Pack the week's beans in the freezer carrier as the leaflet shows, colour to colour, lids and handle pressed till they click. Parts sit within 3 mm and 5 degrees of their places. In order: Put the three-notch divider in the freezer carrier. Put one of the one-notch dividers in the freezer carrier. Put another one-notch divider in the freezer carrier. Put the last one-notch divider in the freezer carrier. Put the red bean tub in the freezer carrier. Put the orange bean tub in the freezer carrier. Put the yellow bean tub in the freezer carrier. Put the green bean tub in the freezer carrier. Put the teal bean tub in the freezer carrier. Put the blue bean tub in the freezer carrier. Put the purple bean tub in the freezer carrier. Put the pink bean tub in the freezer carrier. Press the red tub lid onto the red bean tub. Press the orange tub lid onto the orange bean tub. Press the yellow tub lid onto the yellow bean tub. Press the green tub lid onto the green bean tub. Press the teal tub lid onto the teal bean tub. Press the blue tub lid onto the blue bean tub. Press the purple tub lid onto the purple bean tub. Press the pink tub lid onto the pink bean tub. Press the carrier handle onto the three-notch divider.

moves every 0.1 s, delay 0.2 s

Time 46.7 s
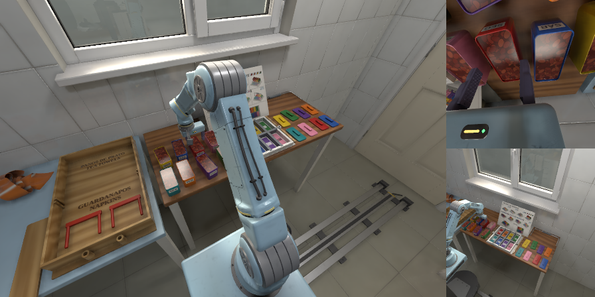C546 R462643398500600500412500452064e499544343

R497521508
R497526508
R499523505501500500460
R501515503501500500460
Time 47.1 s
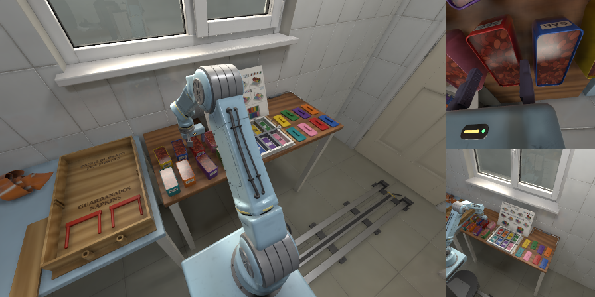C546 R461648400500600499413500451064e498547346

R502506501500500500460
R501501500500500500460
R501501501500500500490
R500501501500500500490
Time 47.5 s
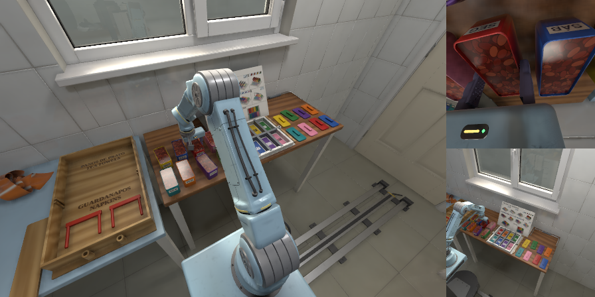C546 R461653401500600500413500451053e496551349

R500501500500500500490
R500501500
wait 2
R501484500
R503467501
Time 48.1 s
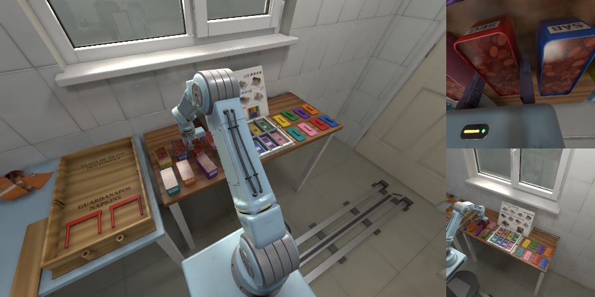C546 R462653401500600500413500451053e496551349

R511456506
R520459511
R533468517
R542478521500501500500e527494503
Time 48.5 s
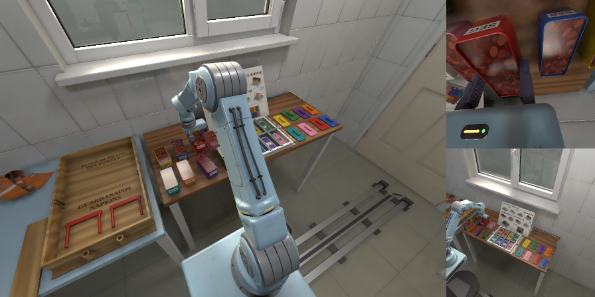C546 R465640403500600500413500452053e500546345

R548488525
R549496525500501500500
R548503524
R548508524
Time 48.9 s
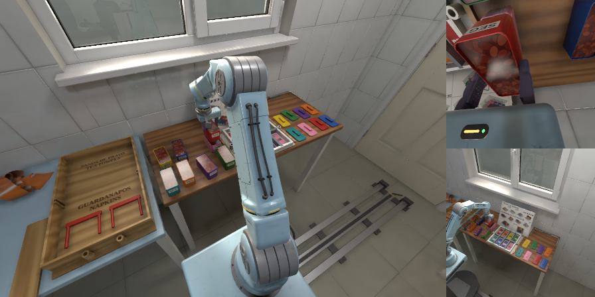C546 R483632412500600500412500452053e510543346

R545512523501501500500
R540516521501502500500
R531517516
R521516510
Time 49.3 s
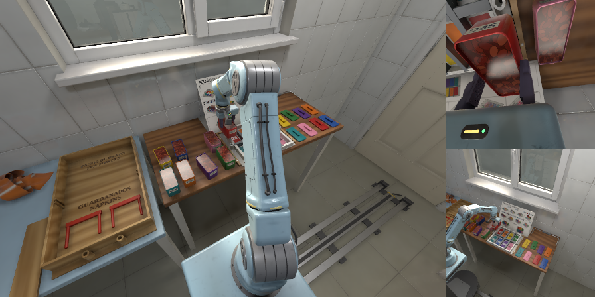C546 R504636422499600500411499454053e520547351

R510509505
hold
R500499500
hold
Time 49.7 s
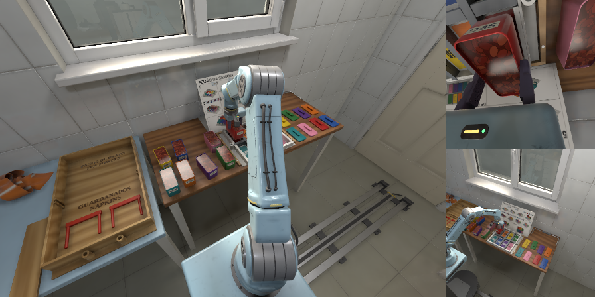C546 R511642426499600500411499454053e525551356

hold
R500502499
R500506499499500500500
R500512500
R500516500
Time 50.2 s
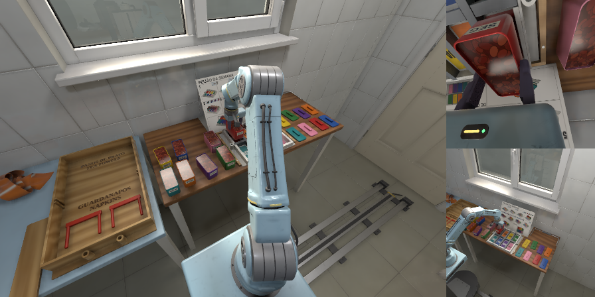C546 R511643426499600500411500454053e525551356

R500517500
R500515500
R500510500
hold
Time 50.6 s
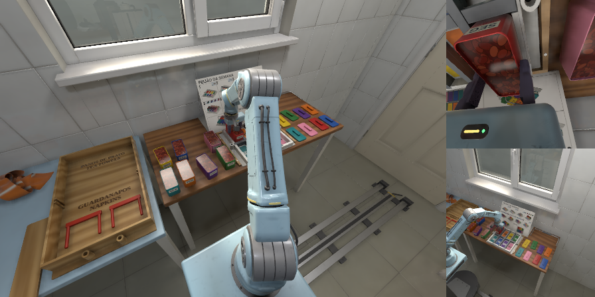C546 R511650426499600499411499454053e525554359

hold
hold
R500499500500500500510
R500499500500500500507
hold
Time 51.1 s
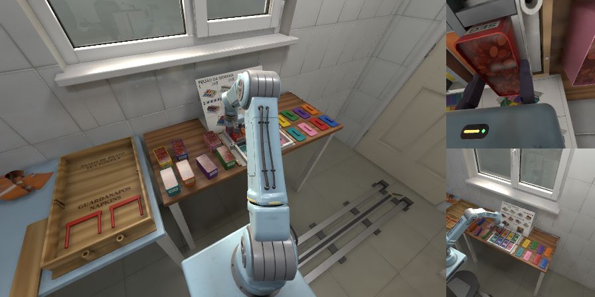C546 R511652426499600499411499454053e525556360

hold
R499495498
R497485496
R491478488
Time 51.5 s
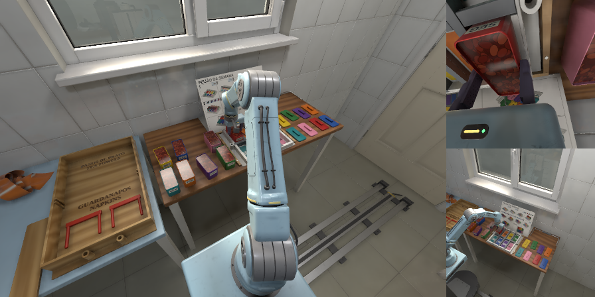C546 R511651426499600499411499454060e525556360

R483479478
R475484470500500499504
R471489465
R470493462
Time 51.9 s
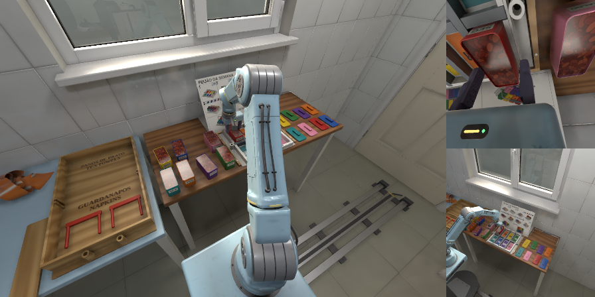C546 R507644421499600499411499454060e523549354

R469495462
R468496462
R468496461
R469497462
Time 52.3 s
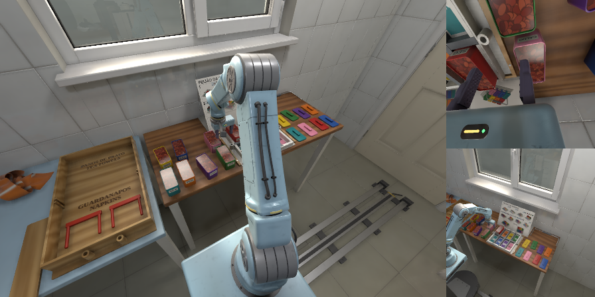C546 R494640405500600500411500455064e516540344

R468497463
R468498463500500500500
R468498463
R467499462
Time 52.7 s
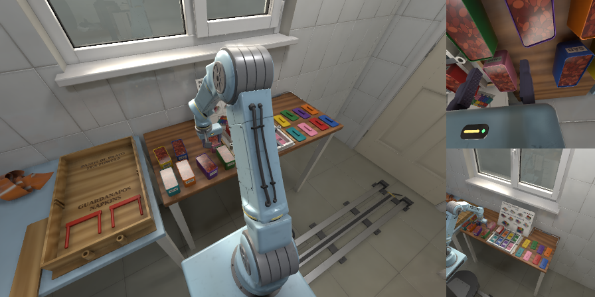C546 R480639388500600500411500455064e509534335

R467499462
R469501465
R471504467
R476508472
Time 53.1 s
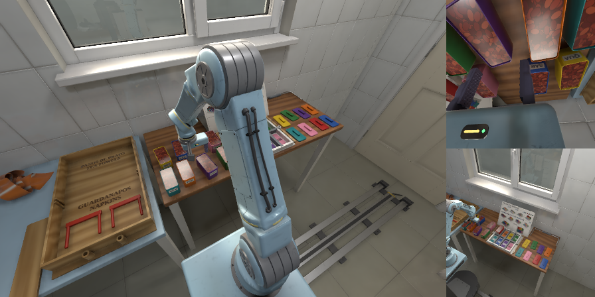C546 R466638372500600500411500455064e503531326

R483511481
R491510490
R496505496
hold
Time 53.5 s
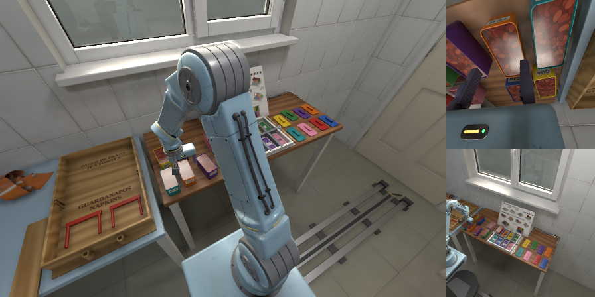C546 R455641360500600500411500454064e496531323

hold
hold
hold
R499511505e498506510
R499521508500501500500
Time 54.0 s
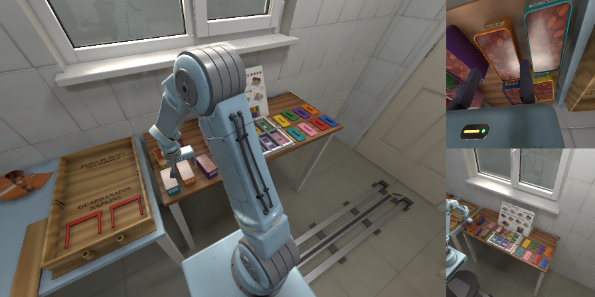C546 R454643359500600500411500454064e495532323

R499525508
R500522504500500500460
R501515503500500500460
R502507502500500500460
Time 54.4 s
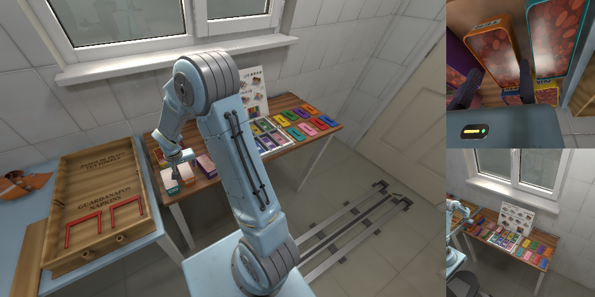C546 R454650362500600500411500455064e493536328

R501500500501500500460
R500500500500500500490
R500500500500500500490
R500500500500500500490
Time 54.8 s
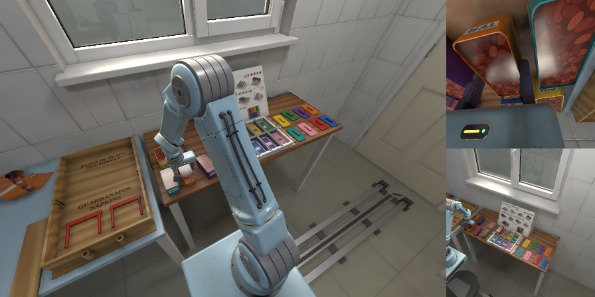C546 R454654363500600500411500455053e491538330

hold
R500500500
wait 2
R501485501
R503469503
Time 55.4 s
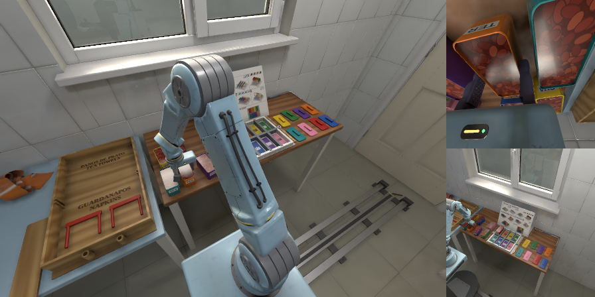C546 R454654363500600500411500455053e491538330

R509459508
R516459516
R524465524
R530473530
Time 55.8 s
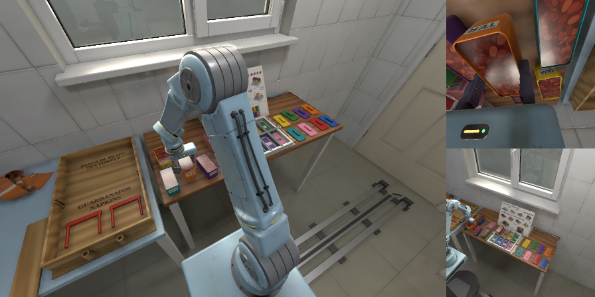C546 R457641365500600500411500455053e497533326

R532484533
R534490536
R535494536
R535496535
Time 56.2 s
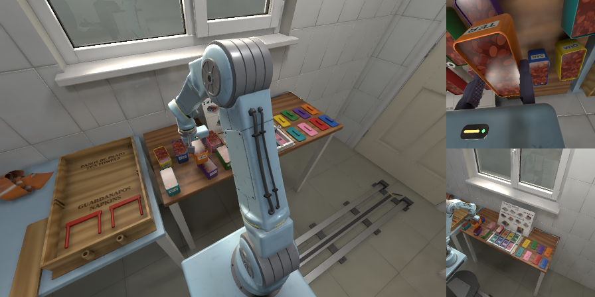C546 R470631378500600499411500455053e506530325

R536497536501500500500
R535497536
R536497536
R535498535
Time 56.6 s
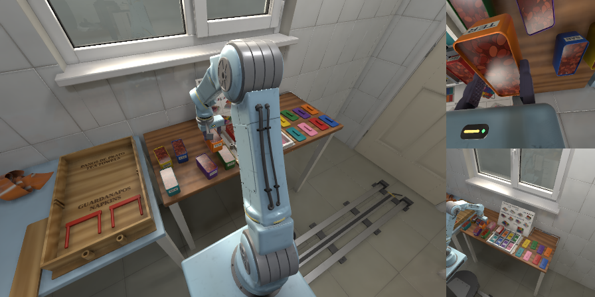C546 R486629394500600500411500455053e513532332

R536499536
R536500536
R536500535
R536500535
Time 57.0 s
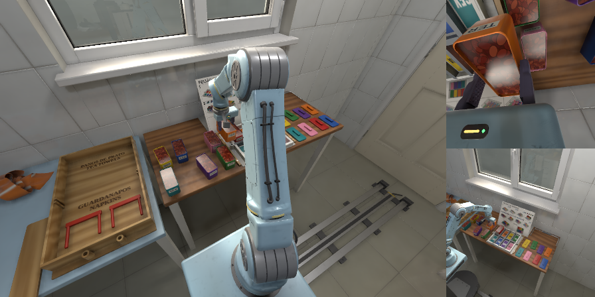C546 R501629409500600500411500455053e519537340

R536504536
R534508534
R531515530
R526521524
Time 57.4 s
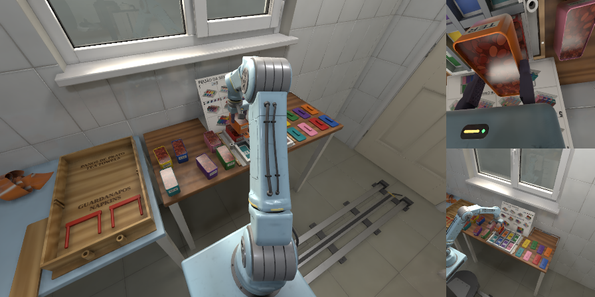C546 R517630425500600500411500455053e526544350

R516524516
R507522508
R502513502
hold
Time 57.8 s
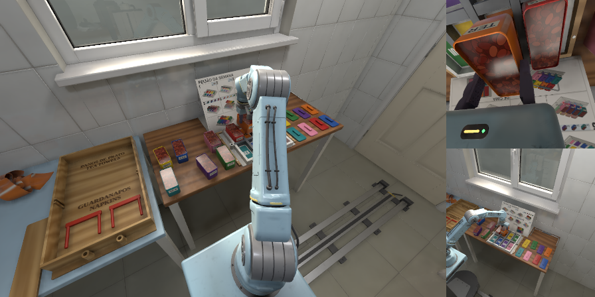C546 R527640434500600500411500455053e531555359

R500499499500499500500
hold
hold
R500504500
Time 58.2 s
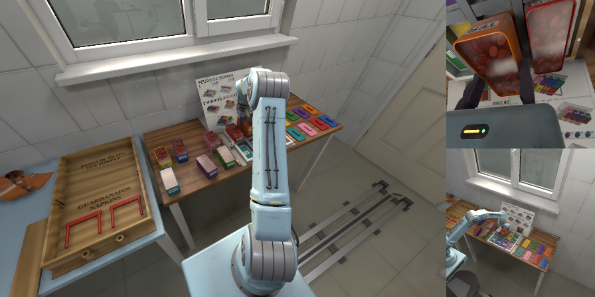C546 R527642434500600500411499454053e531557360

R500509501499501500500
R500514501
R500516500
R500517499
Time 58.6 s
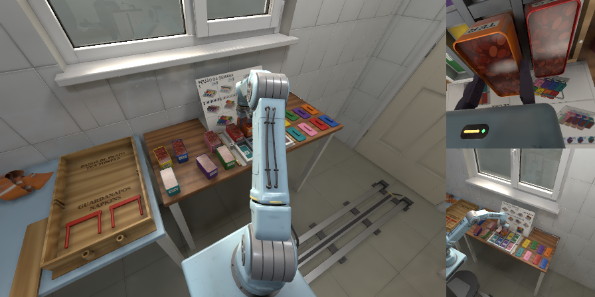C546 R527645434499600499411499455053e531558361

R500515500
R500508500
R500502500
hold
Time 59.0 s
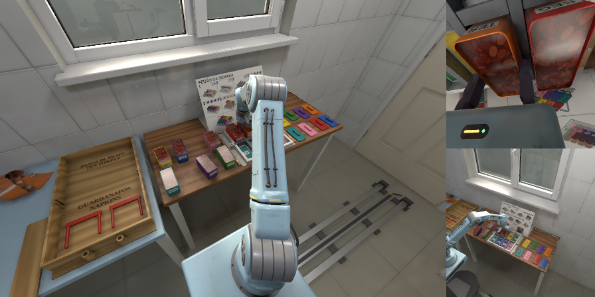C546 R527652434499600499411499455053e531561364

hold
R500501500500500500510
R500501500500500500507
hold
hold
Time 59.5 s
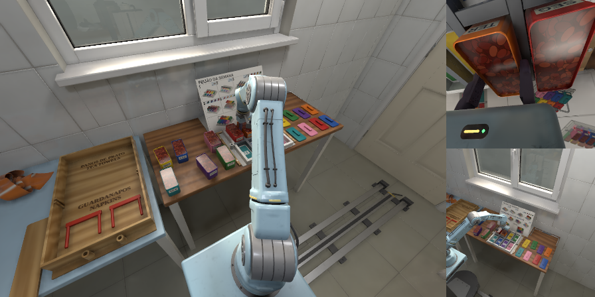C546 R527652434500600499411499455054e531561364

R500494500
R499483499
R492475496
R482476490e495483488
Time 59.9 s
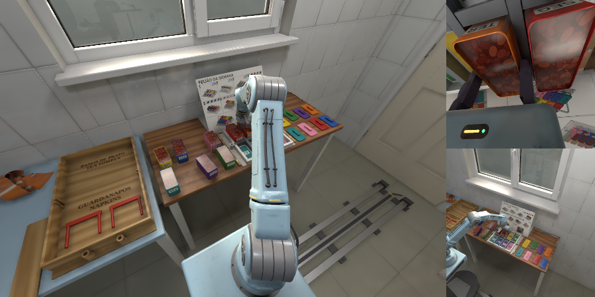C546 R527651434500600499411499455060e531561364

R470482484500499500504
R461487479
R454492476500498500500
R453495475
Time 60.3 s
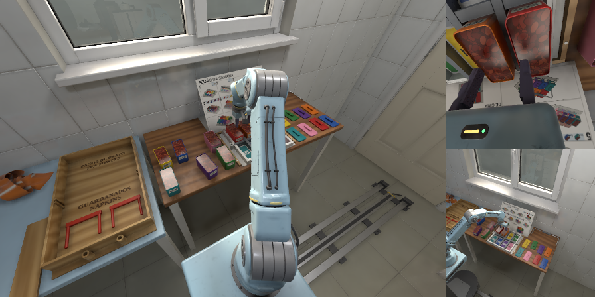C546 R519642430500600499411499455060e528554359

R452496474
R452498474500499500500
R454499475
R453499474500498500500
